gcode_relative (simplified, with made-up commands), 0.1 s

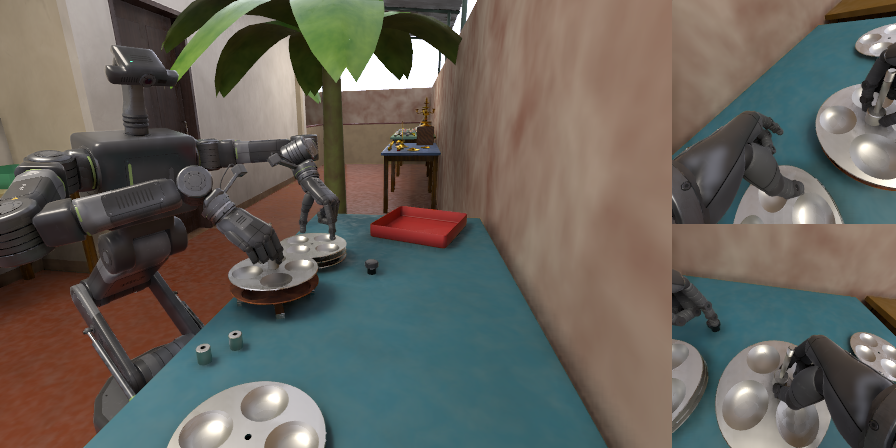R 591 -10 103, 0 43 -90, 100 0 0, 7, tips 15 31 124, 16 64 125, 6 44 70, -10 40 62, -21 40 56. L 591 151 120, 0 -21 -98, -100 0 0, 56, tips 15 1 124, 15 -95 126, 6 -44 75, -10 -41 66, -22 -39 59. Base. Camera 1149 -514 407, -57 76 -30, 81 59 -3

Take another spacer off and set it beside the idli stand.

T1 G91 G1 X0.0 Y-0.1 Z15.9 A0.0 B0.0 C0.0 S0.0
T1 M100 (middle) 0.0 0.0 -1.0
T1 M100 (ring) 0.1 -0.1 -1.6
T2 G91 G1 X0.0 Y0.0 Z0.0 A0.0 B0.0 C0.0 S55.1
